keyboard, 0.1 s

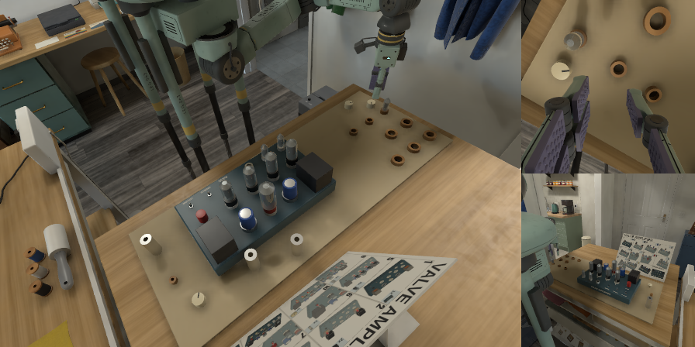R 295 525 722, -1 100 0, -29 -1 -96, 36. Base. Camera 655, -9 77 63, 99 12 0

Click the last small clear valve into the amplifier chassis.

> d13 f5 w7
